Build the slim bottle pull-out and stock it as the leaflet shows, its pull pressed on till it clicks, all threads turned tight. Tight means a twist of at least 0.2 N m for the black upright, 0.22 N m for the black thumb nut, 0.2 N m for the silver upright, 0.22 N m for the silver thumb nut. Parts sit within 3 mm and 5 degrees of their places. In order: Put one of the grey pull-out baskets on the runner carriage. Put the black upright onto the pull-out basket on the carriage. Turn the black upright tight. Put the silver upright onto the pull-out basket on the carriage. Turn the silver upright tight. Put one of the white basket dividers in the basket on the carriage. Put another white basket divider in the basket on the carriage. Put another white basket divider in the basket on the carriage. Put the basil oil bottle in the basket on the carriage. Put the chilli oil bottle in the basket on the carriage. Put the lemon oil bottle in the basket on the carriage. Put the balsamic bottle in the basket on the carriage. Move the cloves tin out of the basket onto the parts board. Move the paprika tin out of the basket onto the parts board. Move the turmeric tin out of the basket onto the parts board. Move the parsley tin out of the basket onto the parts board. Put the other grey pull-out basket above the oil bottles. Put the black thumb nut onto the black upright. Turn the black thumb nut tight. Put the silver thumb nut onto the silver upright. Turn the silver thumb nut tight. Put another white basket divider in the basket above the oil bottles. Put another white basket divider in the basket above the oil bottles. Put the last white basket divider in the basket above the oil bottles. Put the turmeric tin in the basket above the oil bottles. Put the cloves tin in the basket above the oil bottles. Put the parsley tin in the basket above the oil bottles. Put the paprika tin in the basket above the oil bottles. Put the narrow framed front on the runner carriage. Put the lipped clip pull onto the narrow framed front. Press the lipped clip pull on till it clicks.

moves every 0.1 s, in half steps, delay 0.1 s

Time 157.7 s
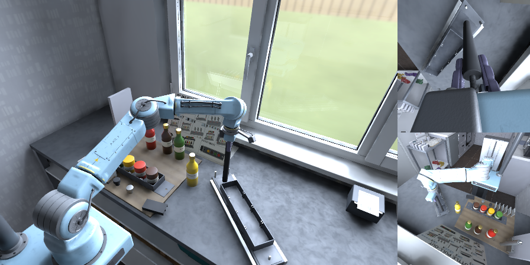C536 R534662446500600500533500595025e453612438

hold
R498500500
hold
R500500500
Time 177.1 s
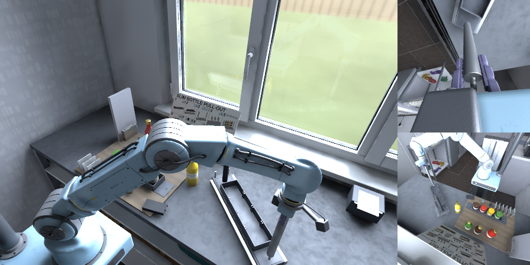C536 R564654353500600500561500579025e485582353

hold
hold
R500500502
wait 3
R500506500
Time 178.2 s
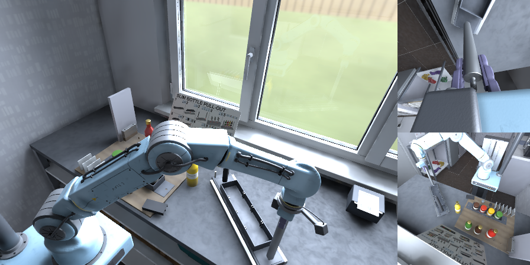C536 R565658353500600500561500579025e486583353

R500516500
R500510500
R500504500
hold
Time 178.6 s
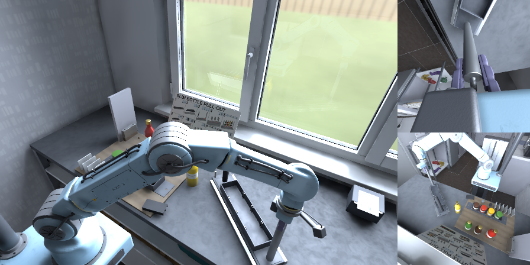C536 R564660353500600500561499579025e486584353

hold
R496502504500546500500
R493502507500592500500
R493502509500606500500
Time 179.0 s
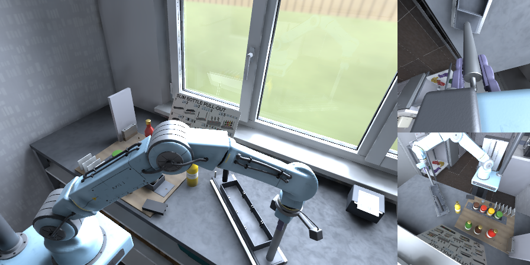C536 R564660354500600500579499562025e486584354

R495502510500606500500
R499502510500608500500
R501502510500608500500e502508544
R503502510500610500500
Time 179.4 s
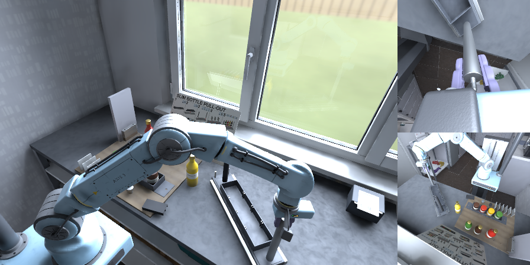C536 R563660356500600500599500485025e485583361

R505502510498612500500
R507502509498614500500
R510502505498614500500
R512500503498614500500
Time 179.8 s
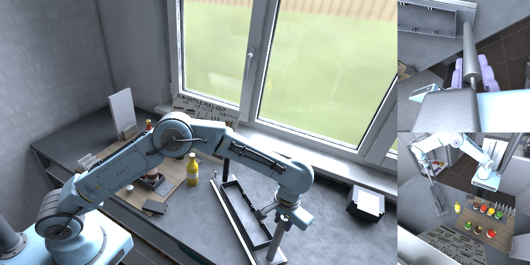C536 R565660359501600500555500416025e486586370

R512500499498614500500
R512500497498612500500
R512500495498614500500
R511500491498612502500e514536525
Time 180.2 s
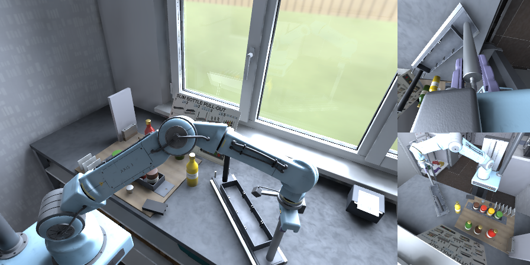C536 R567660359500600500471501404025e489592376

R511500489498612502500
R509500487498612502500
R507498485498614500500
R505498482500614502500
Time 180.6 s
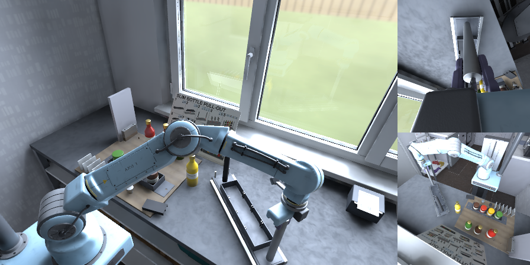C536 R569661358500600500409500459025e491599381

R501498482500614502500
R499498482500612500500e511532517
R497498484500612500500
R495496484500612500500
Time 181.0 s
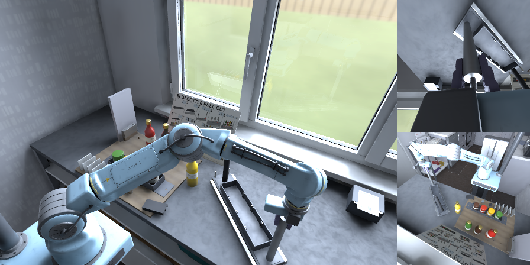C536 R569661355500600500410500543025e493605385

R493496485500614500500
R491496485500614500500
R491496489500612500500
R489494491500614500500e507538519
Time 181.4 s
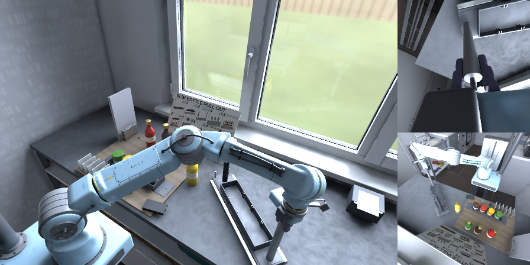C536 R567661354500600500473500596025e494611389

R489494493500614500500
R488494495500614500500
R490494497500614500500
R492492499500614500500
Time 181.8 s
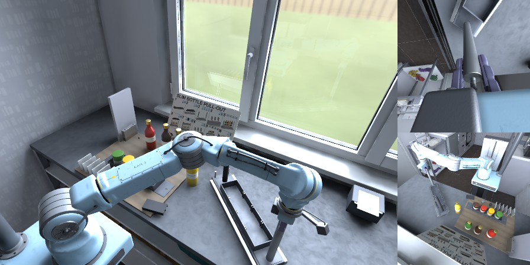C536 R565661354500600500555500583025e495620394

R494492502500614500500
R496492500500580498500
R500492496500534498500e504516498
hold
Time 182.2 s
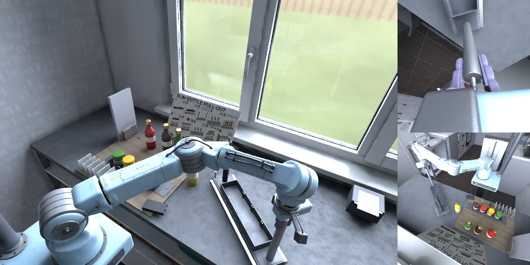C536 R563661356500600500595500531025e496627397

R501492492500502498500
R501494492500502498510
R501494492500500498509
hold
